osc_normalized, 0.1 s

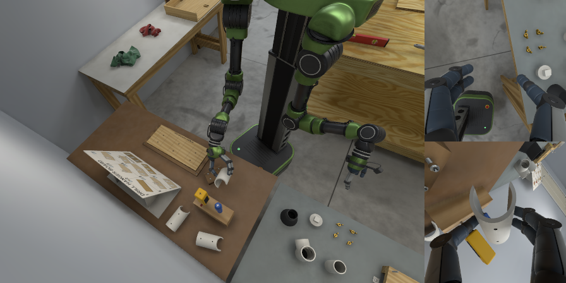R 557 203 973, 31 90 -32, -71 44 54, 54, tips 0 -36 145, 12 36 147, -12 35 147. L 130 606 966, 5 37 -93, 100 2 6, 76, tips 0 47 146, 12 -46 147, -12 -46 147. Base. Camera 744 519 1907, -24 -46 -86, -78 62 -11

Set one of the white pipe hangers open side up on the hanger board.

[0.002, -0.047, 0.015, 0.114, 0.057, -0.116, 0.37, 0.000, 0.000, 0.000, 0.000, 0.000, 0.000, 0.000, 0.000, 0.000, 0.000, 0.000, 0.000, 0.000, 0.000, 0.000, -0.20, 0.000, 0.000, 0.000, 0.000, 0.000, 0.000, 0.000, 0.000, 0.000, 0.000, 0.000, 0.000]
